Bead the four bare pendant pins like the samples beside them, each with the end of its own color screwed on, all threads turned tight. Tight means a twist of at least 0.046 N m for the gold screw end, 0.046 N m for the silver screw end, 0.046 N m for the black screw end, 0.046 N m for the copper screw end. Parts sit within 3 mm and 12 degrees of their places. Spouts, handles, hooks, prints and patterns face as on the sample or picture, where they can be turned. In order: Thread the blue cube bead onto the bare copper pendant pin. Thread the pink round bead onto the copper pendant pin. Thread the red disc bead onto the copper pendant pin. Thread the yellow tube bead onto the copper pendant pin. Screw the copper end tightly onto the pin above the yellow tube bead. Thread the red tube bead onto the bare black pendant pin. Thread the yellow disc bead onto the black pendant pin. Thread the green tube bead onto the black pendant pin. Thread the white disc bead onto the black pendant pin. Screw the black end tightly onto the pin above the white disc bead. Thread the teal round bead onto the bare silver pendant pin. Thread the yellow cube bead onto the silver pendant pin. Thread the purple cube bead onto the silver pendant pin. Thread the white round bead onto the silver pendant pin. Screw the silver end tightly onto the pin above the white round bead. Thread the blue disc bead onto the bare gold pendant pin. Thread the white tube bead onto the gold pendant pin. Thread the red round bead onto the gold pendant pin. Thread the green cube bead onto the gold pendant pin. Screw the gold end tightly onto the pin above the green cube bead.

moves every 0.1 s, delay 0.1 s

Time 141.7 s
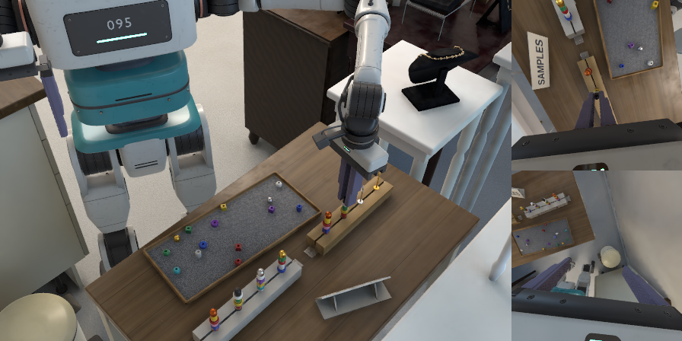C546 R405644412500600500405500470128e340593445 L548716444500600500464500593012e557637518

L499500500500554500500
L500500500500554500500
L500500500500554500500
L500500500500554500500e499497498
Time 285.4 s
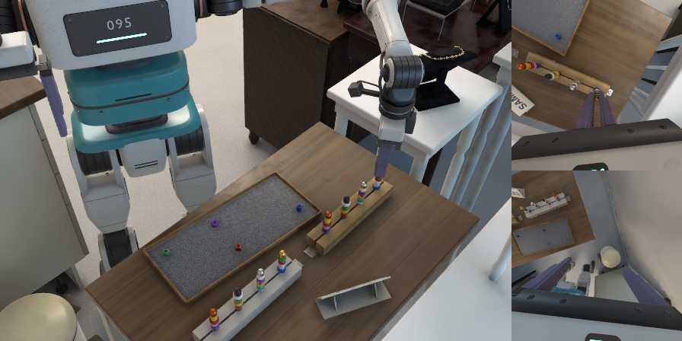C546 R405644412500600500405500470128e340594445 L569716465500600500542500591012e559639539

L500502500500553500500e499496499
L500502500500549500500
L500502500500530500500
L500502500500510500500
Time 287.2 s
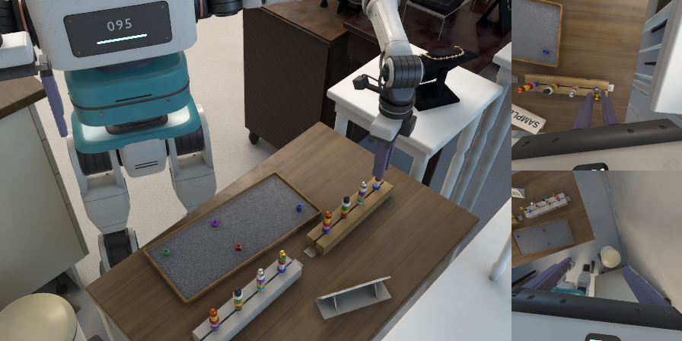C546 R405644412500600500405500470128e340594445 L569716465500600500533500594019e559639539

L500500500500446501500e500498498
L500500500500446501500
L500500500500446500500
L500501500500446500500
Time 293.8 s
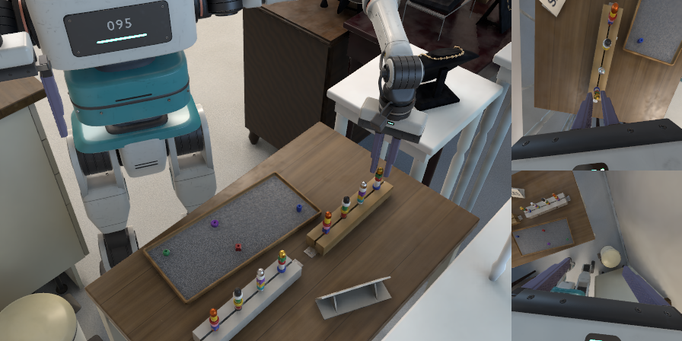C546 R405644412500600500405500470128e340594445 L569716465500600500403500524019e559639538

L500500500500446500500
L500500500500446500500e500499500
L500500500500446500500
L500500500500446500500
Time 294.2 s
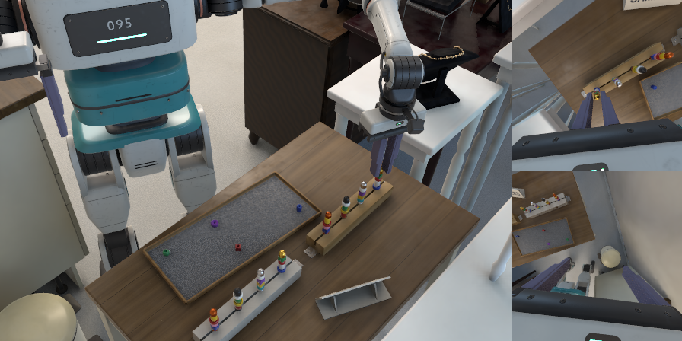C546 R405644412500600500405500470128e340593445 L569716465500600500417500444019e559639538

L500500500500446500500
L500500500500446499500e499496500
L500500500500446499500
L500500500500446500500
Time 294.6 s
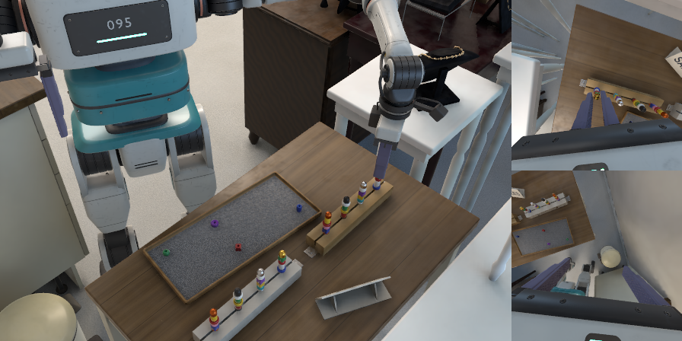C546 R405644412500600500405500470128e340594445 L569716465501600500486500401019e559638539

L500501501500446500500
L500500500500446500500
L500500500500446500500
L500500500500454500489
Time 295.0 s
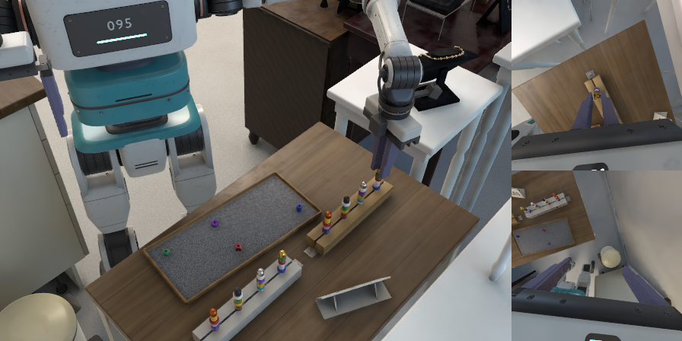C546 R405644412500600500405500470128e340594445 L569716465500600500563500423019e559639539

L500500500500492500500e500498499
L500500500500533500500
L500500500500551500500
L500500500500554500500
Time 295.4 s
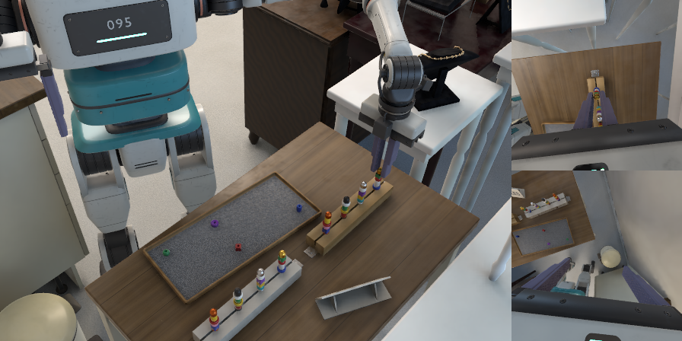C546 R405644412500600500405500470128e340593445 L569716465500600500558500418013e559639539

L500500500500554500500
L500500500500554500496e499497500
L500500500500554500500
L500500500500554500500
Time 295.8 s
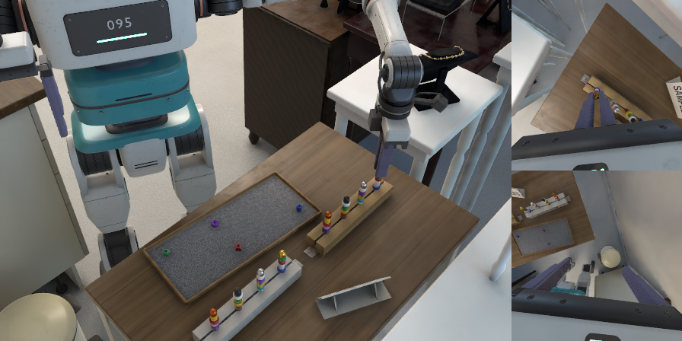C546 R405644412500600500405500470128e340594445 L569716465500600500478500402012e559638539

L500500500500554500500
L500500500500554500500
L500500500500554500500
L500500500500554500500
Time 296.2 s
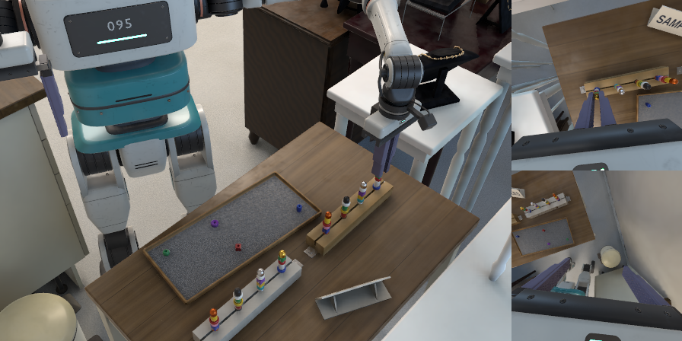C546 R405644412500600500405500470128e340594445 L569716465500600500413500450012e559639539

L500500500500554500500e500498498
L500500500500554500500
L500500500500554500500
L500500500500554500500
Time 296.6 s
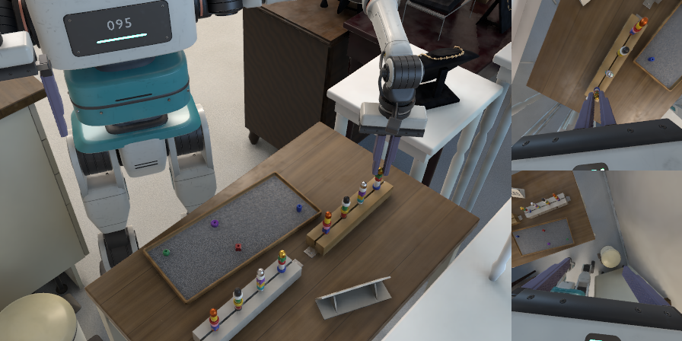C546 R405644412500600500405500470128e340594445 L569716465500600500405500531012e559639539

L500500500500554500500
L500500500500554500500e499496499
L500500500500554500500
L500500500500554500500
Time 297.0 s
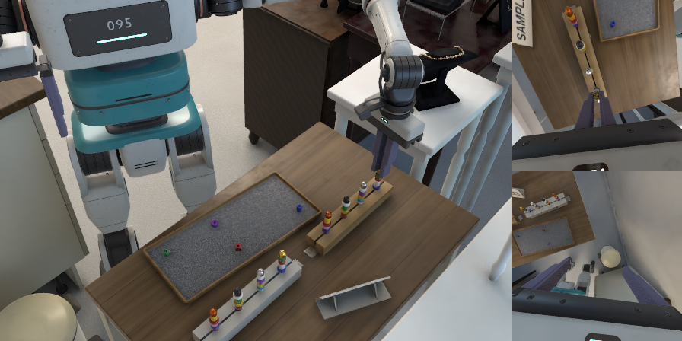C546 R405644412500600500405500470128e340594445 L569716465500600500459500591012e559639539

L500500500500554500500
L500500500500554500500
L500500500500554500500
L500500500500554500510
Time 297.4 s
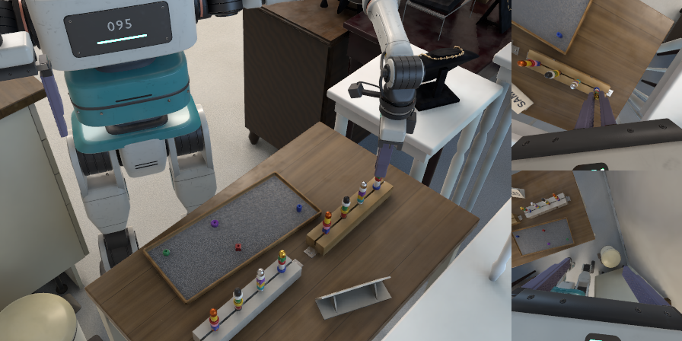C546 R405644412500600500405500470128e340594445 L569716465500600500540500592012e559639538

L500500500500554500506e500499499
L500500500500550500500
L500500500500531500500
hold
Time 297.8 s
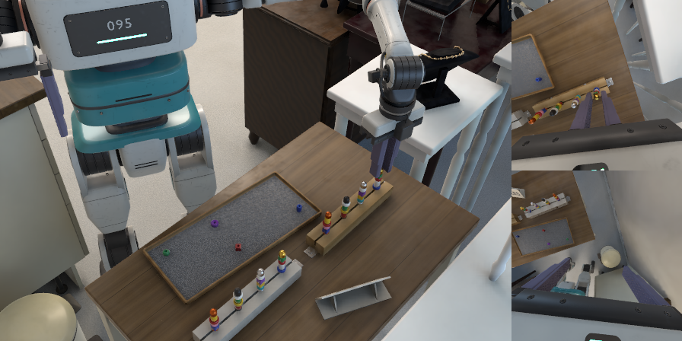C546 R405644412500600500405500470128e340594445 L569716465500600500592500539018e559639538

hold
L500500500500500500500
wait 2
L500500500500477500500
L499500500500454500500
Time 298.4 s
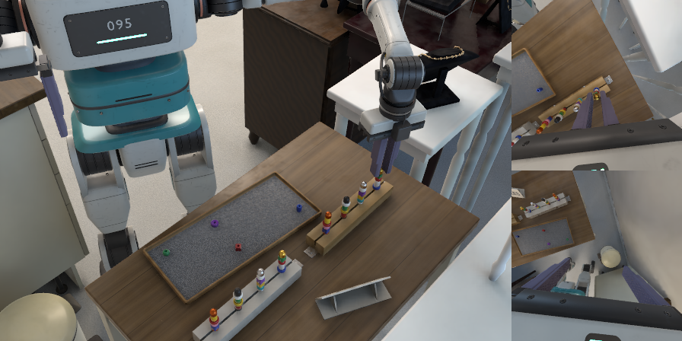C546 R405644412500600500405500470128e340594445 L569716465500600501591500540018e559639538

L500500500500446500500e500498499
L500500500500446500500
L500500500500446500500
L500501500500446500500
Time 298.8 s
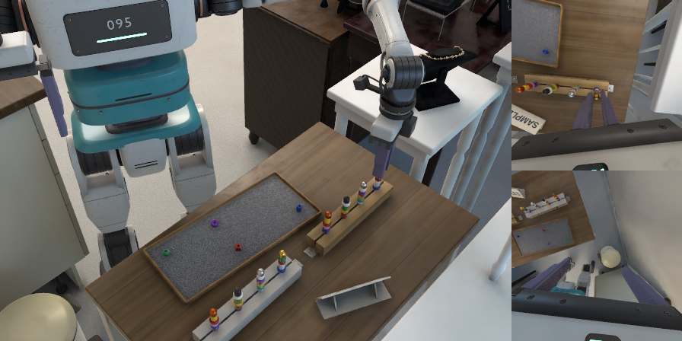C546 R405644412500600500405500470128e340593445 L569716465500600500533500594018e559639538

L500500500500446500500
L500500500500446500500e499497501
L500500500500446500500
L500499499500446500500
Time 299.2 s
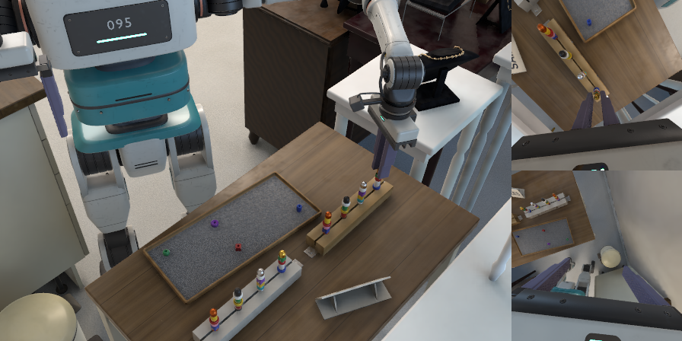C546 R405644412500600500405500470128e340594445 L569716465500600500452500588018e559639539

L500500500500446500500
L500500500500446500500
L500500500500446500500
L500500500500446500500e500498499
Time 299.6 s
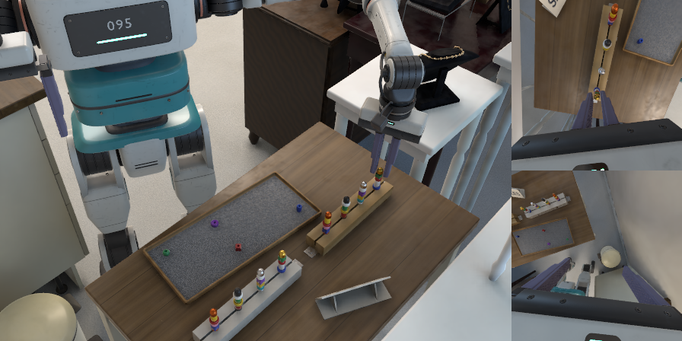C546 R405644412500600500405500470128e340594445 L569716465500600500403500524018e559639539

L500500500500446500500
L500500500500446500500
L500501500500446500500
L500500500500446499500
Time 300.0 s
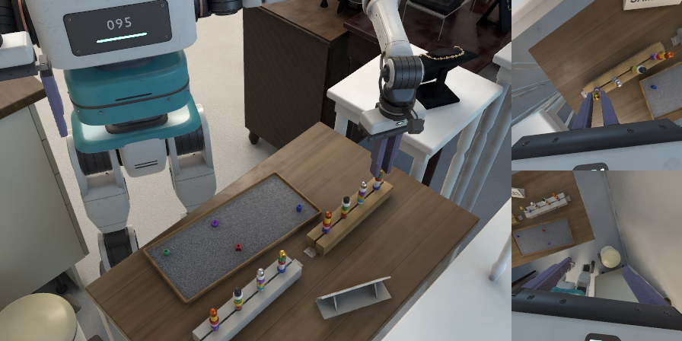C546 R405644412500600500405500470128e340593445 L569716465500600500417500444018e559639539

L500500500500446500500e499496500
L500500500500446500500
L500499500500446500500
L500500500500446500500
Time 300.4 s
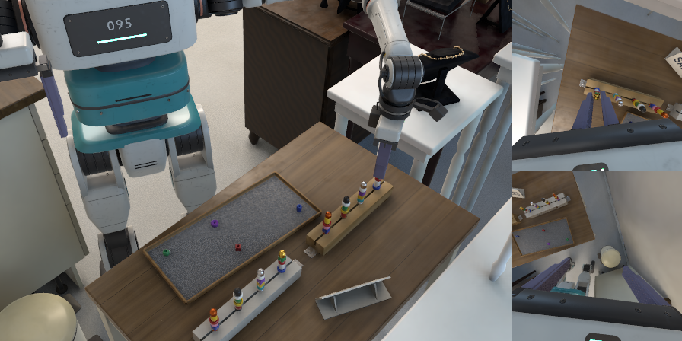C546 R405644412500600500405500470128e340594445 L569716465500600500486500401018e559638539

L500500500500446500500
L500500500500446500500
L500500500500446500500
L500500500500454500490
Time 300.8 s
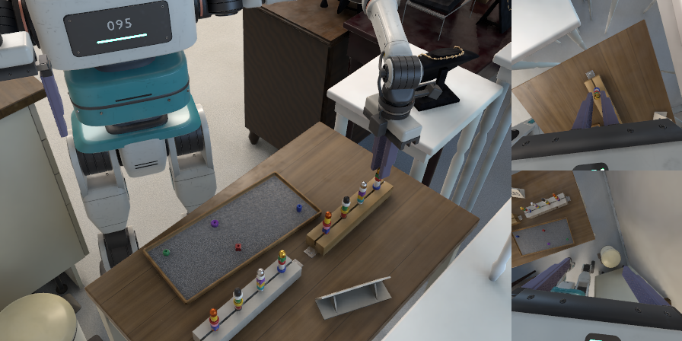C546 R405644412500600500405500470128e340594445 L569716465500600500563500423018e559639539

L500500500500492500500e500498498
L500500500500533500500
L500500500500551500500
L500500500500554500500
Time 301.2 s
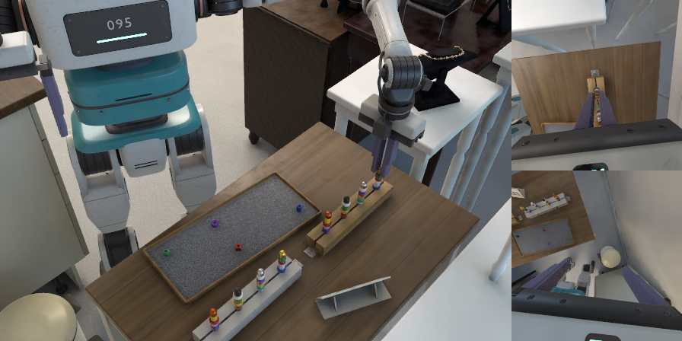C546 R405644412500600500405500470128e340593445 L569716465500600500558500418013e559639539

L500500500500554500500
L500500500500554500496e499496499
L500500500500554500500
L500500500500554500500
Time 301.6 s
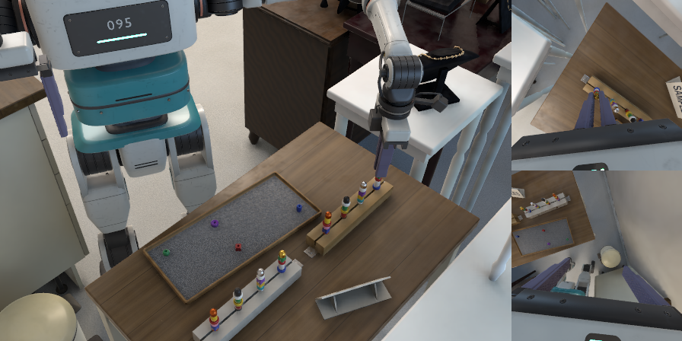C546 R405644412500600500405500470128e340594445 L569716465500600500478500402012e559638539

L500500500500554500500
L500500500500554500500
L500500500500554500500
L500500500500554500500
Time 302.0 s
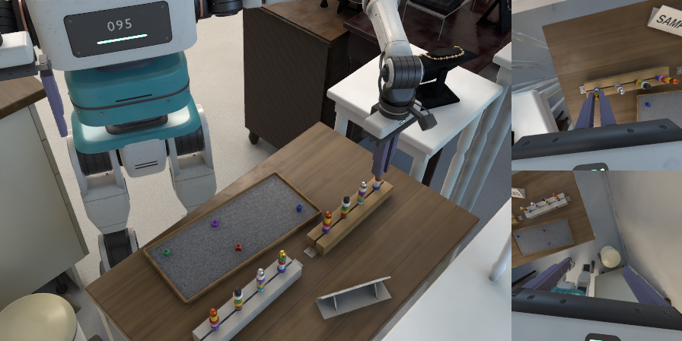C546 R405644412500600500405500470128e340594445 L569716465500600500413500450012e559639539

L500500500500554500500e500499499
L500500500500554500500
L500500500500554500500
L500500500500554500500
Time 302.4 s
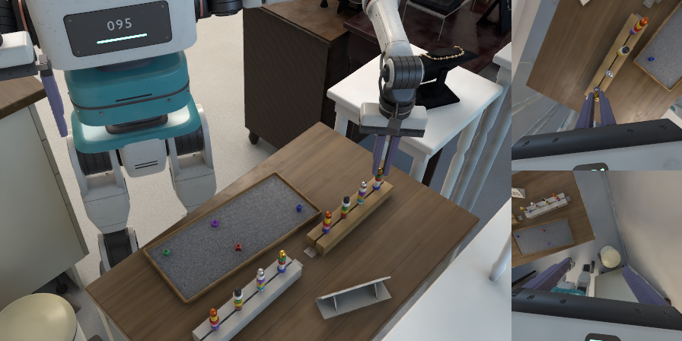C546 R405644412500600500405500470128e340594445 L569716465500600500405500531012e559639539

L500500500500554500500e500499499
L500500500500554500500
L500500500500554500500
L499500500500554500500
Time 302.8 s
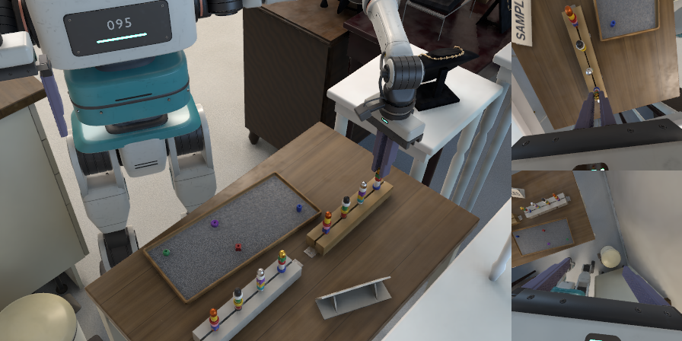C546 R405644412500600500405500470128e340593445 L569716465500600500459500591012e559639539

L499500500500554500500e499497500
L499500500500554500500
L500500500500554500500
L500500500500554500510
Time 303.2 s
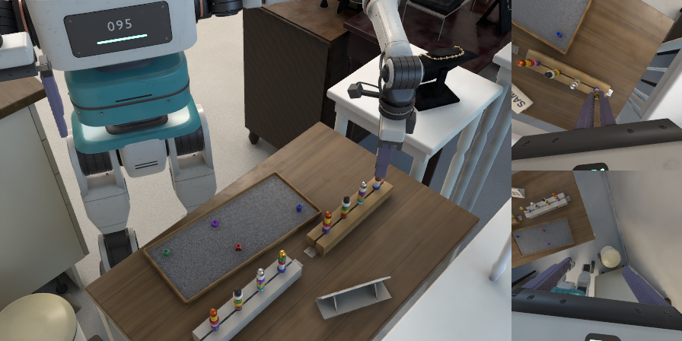C546 R405644412500600500405500470128e340594445 L569716465500600500540500592012e559639539

L500500500500554500506
L500500500500550500500
L500500501501531500500
L500500500
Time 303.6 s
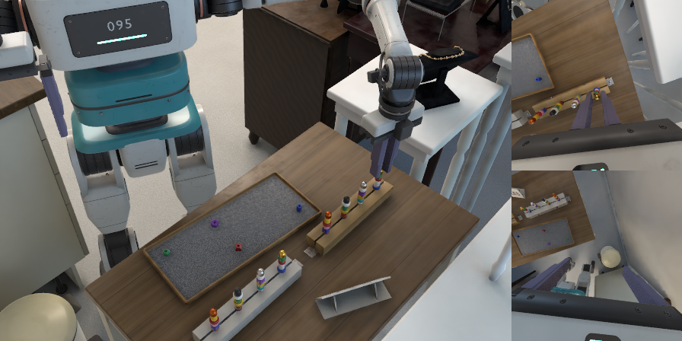C546 R405644412500600500405500470128e340594445 L569716465500600500592500539018e559640539

L500500499500501500500
hold
hold
hold
L500500500500477500500
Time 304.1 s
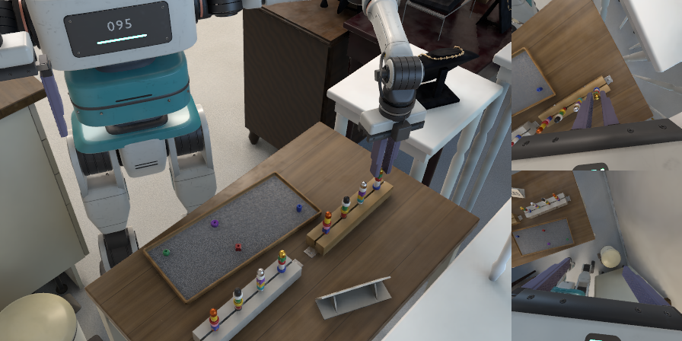C546 R405644412500600500405500470128e340594445 L569716465500600500593500536018e559640538

L500500500500454500500e500498499
L500500501500447500500
L500500500500446500500
L500501500500446500500
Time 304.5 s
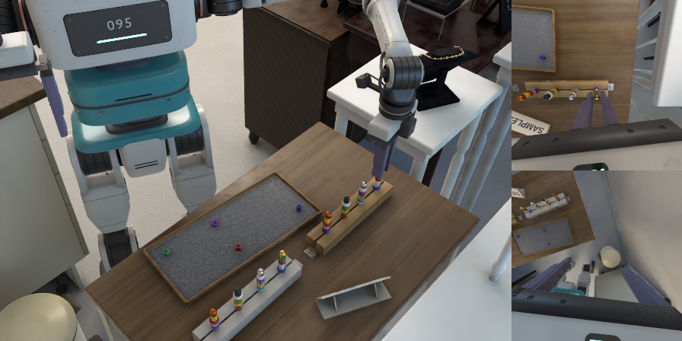C546 R405644412500600500405500470128e340594445 L569716465500600500543500590018e559639538

L500500500500446500500e500499499
L500500500500446500500
L500500500500446500500
L500500500500446500500
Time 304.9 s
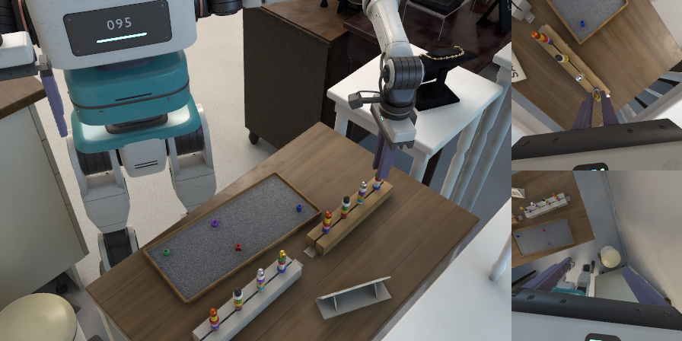C546 R405644412500600500405500470128e340593445 L569716465500600500462499592018e559639538

L500499500500446500500e499497502
L500500500500446500500
L500500499500446500500
L500500500500446500500
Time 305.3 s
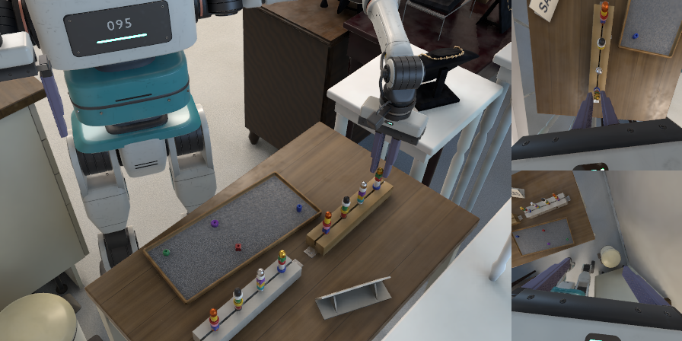C546 R405644412500600500405500470128e340594445 L569716465499600500406499534018e559639538

L500500500500446500500
L500500500500446500500
L500500500500446499500e499496501
L500501501500446499500
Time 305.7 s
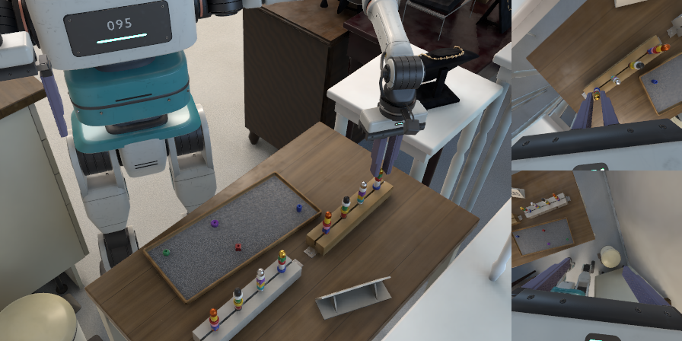C546 R405644412500600500405500470128e340594445 L569716465500600500412500453018e559639539

L500499499500446500500
L500500500500446500500
L500500500500446500500
L500500500500446500500
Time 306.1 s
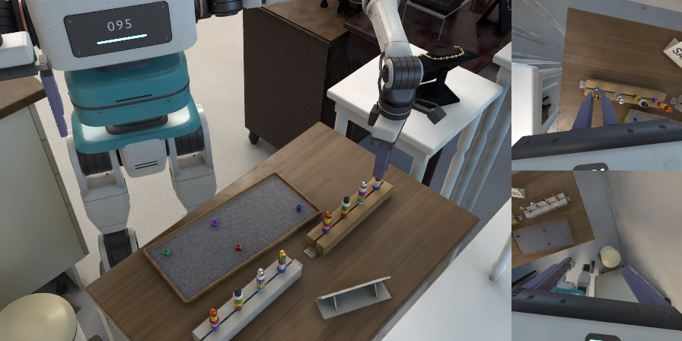C546 R405644412500600500405500470128e340594445 L569716465500600500475500403018e559639539

L500500500500446500500
L500500500500446500500e500498499
L500500501500454500490
L500500500500492500500
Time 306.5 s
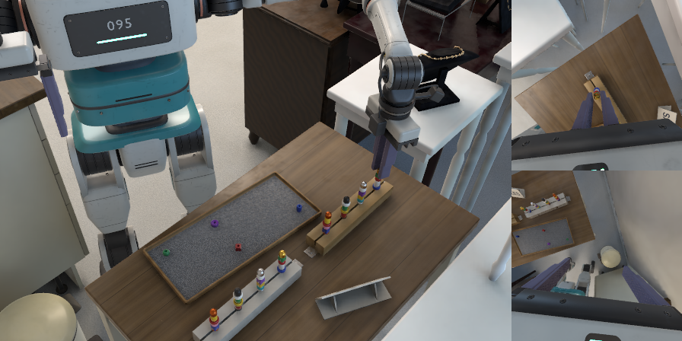C546 R405644412500600500405500470128e340593445 L569716465500600500551500414018e559639539

L500500500500533500500
L500500499500551500500
L500500500500554500500e500499499
L500500500500554500500
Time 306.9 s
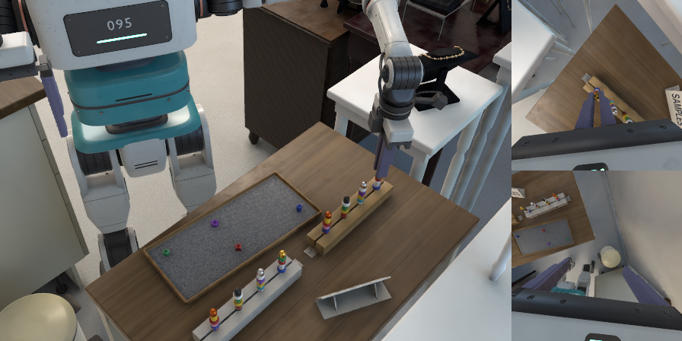C546 R405644412500600500405500470128e340593445 L569716465500600500489500401012e559639538

L500500500500554500496
L500500500500554500500
L500500500500554500500
L500500500500554500500e499497501
